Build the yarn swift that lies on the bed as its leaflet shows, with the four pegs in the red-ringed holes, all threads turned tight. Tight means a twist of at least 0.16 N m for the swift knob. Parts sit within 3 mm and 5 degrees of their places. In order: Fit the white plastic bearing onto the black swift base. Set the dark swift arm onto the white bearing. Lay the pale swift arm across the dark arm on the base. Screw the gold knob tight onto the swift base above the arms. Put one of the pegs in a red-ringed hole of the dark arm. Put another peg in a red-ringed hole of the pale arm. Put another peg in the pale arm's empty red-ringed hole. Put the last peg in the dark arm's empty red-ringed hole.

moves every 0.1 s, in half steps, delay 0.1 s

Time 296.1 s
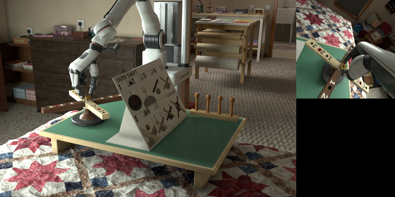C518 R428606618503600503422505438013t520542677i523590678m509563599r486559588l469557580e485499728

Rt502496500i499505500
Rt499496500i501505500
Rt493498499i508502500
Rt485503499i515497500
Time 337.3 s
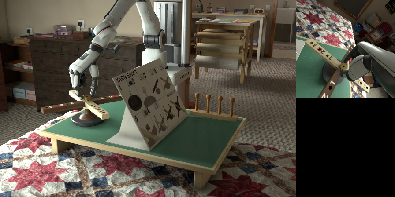C518 R428608618503600503422505438019t520538677i525594678m509564599r486559588l469557580e485499728

Rt483510500i516491500
Rt492510499i508491499
Rt502511499i499490498
Rt509512499i494488497
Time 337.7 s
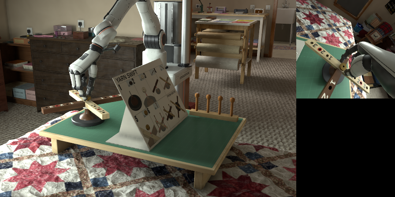C518 R428607618503600503422504438004t502548677i543585678m509563599r486559588l469557580e485499728

Rt511509500i493490498
Ri495492498
Rt511507499i494493497
Rt513507498i494493497
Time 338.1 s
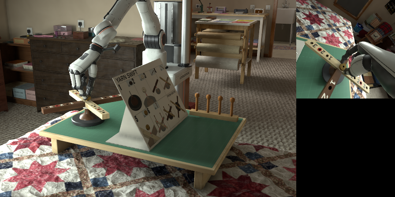C518 R428607618503600503422504438002t505550677i539582678m509563599r486559588l469557580e485499728

Rt514507497i492494496
Rt515508497i492493496
Rt515509497i491492496
Rt514510497i492491497
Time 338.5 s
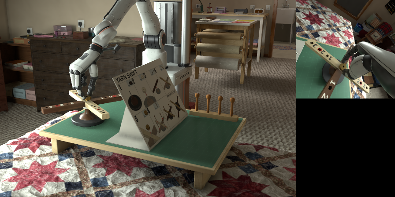C518 R428607618503600503422504438009t512545676i531587677m509563599r486559588l469557580e485499728

Rt513511497i494490497
Rt506498500i496502500
Rt502493501i498507501
Rt500488501i499511501
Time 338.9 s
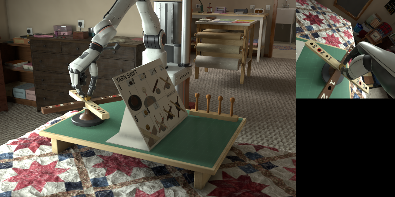C518 R428606618503600503422504437003t523550675i523585676m509563599r486559588l469557580e485499728

Rt498489502i502507501
Rt491491502i509502500
Rt483500501i515496500
Rt481508500i517492500
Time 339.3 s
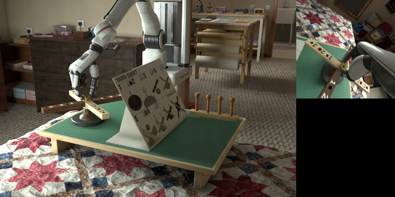C518 R428608618504600503422505438018t517539677i528594678m509563599r486559588l469557580e485499728

Rt487510500i511491500
Rt498511500i503490499
Rt507512499i496488498
Rt510512499i493488497
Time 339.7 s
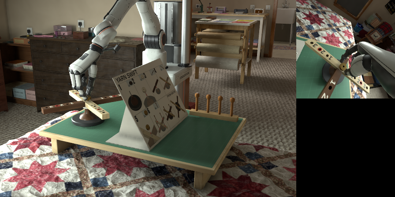C518 R428607618503600503422504438002t502550677i542583677m509563599r486559588l469557580e485499728

Rt511507500i495492498
Rt511506499i495493497
Rt512506499i494494497
Rt513506498i492494497
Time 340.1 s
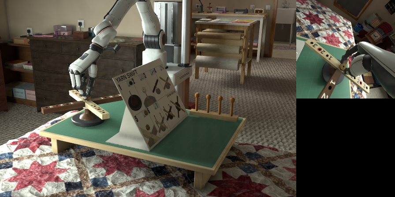C518 R428607618503600503422504438002t505550677i539582678m509563599r486559588l469557580e485499728

Rt514507497i491494496
Rt515508497i492493497
Rt514510497i492491497
Rt513511497i494490497
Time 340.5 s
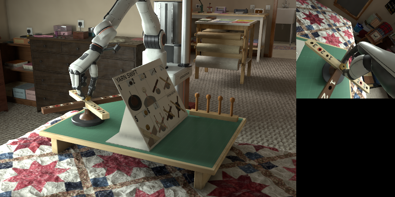C518 R428607618503600503422504438010t514544677i529588678m509563599r486559588l469557580e485499728

Rt511512496i495489496
Rt505498500i497502500
Rt502495500i498505500
Rt500495500i501506500
